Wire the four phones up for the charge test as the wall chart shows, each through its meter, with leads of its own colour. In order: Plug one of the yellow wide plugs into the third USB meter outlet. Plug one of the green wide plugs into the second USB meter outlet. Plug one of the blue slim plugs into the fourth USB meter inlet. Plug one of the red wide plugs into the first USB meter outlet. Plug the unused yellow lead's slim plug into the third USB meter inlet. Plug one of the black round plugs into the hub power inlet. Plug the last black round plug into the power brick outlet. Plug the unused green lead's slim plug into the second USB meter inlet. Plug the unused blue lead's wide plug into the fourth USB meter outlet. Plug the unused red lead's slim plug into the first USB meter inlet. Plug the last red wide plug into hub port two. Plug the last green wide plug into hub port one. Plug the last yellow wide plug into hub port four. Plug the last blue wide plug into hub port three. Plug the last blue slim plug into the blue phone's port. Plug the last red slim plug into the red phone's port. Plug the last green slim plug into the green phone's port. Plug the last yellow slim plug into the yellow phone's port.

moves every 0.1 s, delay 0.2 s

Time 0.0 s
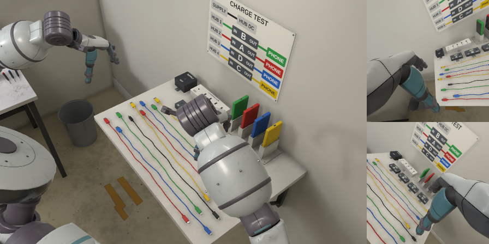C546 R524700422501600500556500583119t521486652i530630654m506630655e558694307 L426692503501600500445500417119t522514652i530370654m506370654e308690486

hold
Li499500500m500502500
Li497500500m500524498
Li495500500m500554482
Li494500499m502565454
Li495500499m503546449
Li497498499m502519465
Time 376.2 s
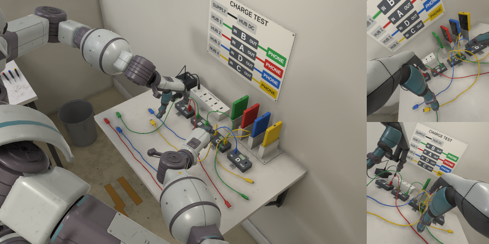C546 R519737449524585548558448563071t521495653i521619655m509554593e521679298 L490728490500600501421500439073t521507653i522381655m509446593e373667539

R465493516504499518500t500501499i500490500 L448503507t500498498i500510496e446489502
R464498516504499518500t500505500i500489500 L447504507t500494499i501510490e445487500
R461501516504499518500t500509500i500489500e500513515 L446508508t500491500i502510486e445487497
R462500517504499518500t500510500i500490500e499514515 L449513507500499500500t500492498i502508485e447488495
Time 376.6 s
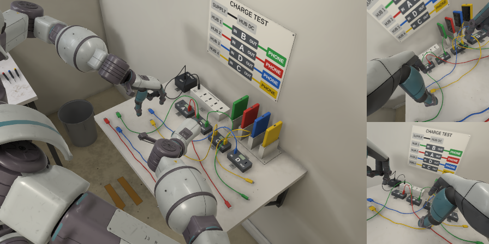C546 R505731455502585553569461561057t521503653i521605655m509554593e522679301 L468729493501600500421501439057t522498654i522395654m509446593e350663541

R462500517505499518500t500510500i501490500e497516516 L455524507t501490492i502508491
R463501517505499518500t500510500i501490500e495518515 L461534506t502489484i502509496
R462502517504499518500t500510500i501494500e493520515 L466542505499500501500t502490482i501510499
R462501517504499518500t500510500i501494500e492521516 L469543504t501491488i501506499
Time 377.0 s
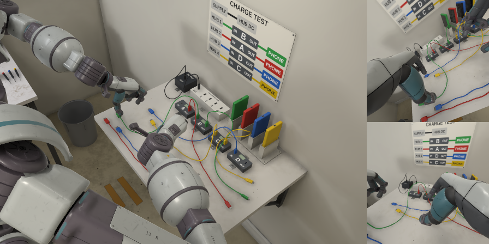C546 R485731463477578558577478560036t521515654i522590655m509554592e521687310 L445737496501600501421501438035t523484648i525410636m509446593e325658538

R462502516504499518500t500511500e491522515 L473541504t500491495i500505500
R462503516504499518500t500511500e489524515 L477534503500499500500t500491499
R465500516505499516500t500503499i500495499e488523514 L487519502i500502500
R469501514504499514500t500500499i499500500e488521512
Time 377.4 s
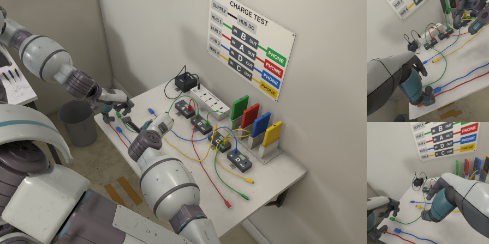C546 R469731470458566562580495560020t521528654i523583655m509554592e518696316 L433754498500600500421500438018t524471633i526419635m509446593e317660535

R481501508502500509500t500502500i500501500e492514507 Lt500498500
R493500503501500504500t500505499i500497499e496505503 Lt500498500
Rt500500501i500501500 Lt500502500
Rt500499500i500501500 Lt500499499i500503499m500500499
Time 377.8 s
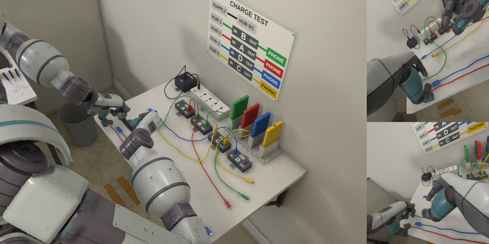C546 R458731474447556564579505561017t521531653i523582655m509554593e514702320 L431757498500600500422500438013t524466633i526420635m509446593e316660535

Rt500500501 Lt500499500i500500501m499500500
Rt500502500i500501500 Lt500499500i500501500
R500500500 Lt500499500i500498500
Li500499500
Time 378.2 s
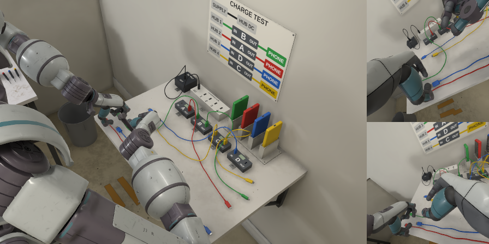C546 R458731474447555564579505561015t521533653i523582654m509554593e514702320 L431757498500600500422500438011t524465633i526421635m508446592e316660535

L501501499t500499500i500502500
L505506494t500496500i500505500
L510512489t500495500
L513517486500501500500
L512518486t500497500i500501500
